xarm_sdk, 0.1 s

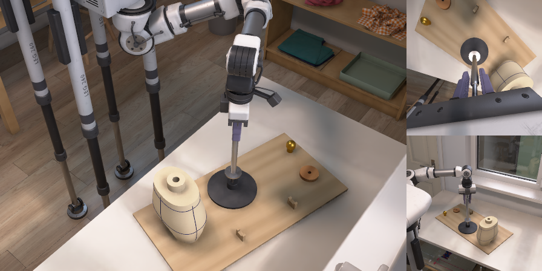R 696 -105 244, -1 0 -100, 58 -82 0, 24. Base. Camera 1187 -836 1121, -45 54 -71, 77 64 0
arm.set_servo_cartesian([696.1, -104.8, 244.2, -179.9, 0.6, 35.2])
arm.set_gripper_position(183)
base.move(0.0, 0.0, 0.0)

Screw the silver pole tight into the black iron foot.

arm.set_servo_cartesian([696.1, -104.8, 244.5, -179.9, 0.5, 63.1])
base.move(0.1, 0.0, 0.0)
